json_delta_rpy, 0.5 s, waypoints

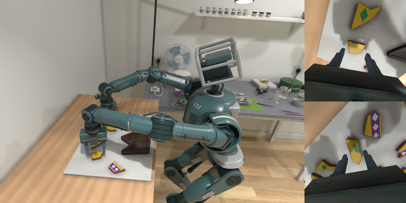R 585 -14 52, 0 1 -100, -48 -88 -1, 47. L 598 214 54, 0 0 -100, -98 -19 0, 61. Base. Camera 383 867 695, -4 -87 -49, -100 2 6

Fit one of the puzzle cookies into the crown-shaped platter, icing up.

{"right": {"position": {"x": 1.1, "y": -0.7, "z": -20.3}}, "base": {"forward": -0.2, "left": 0.0, "turn_left": 0.0}}
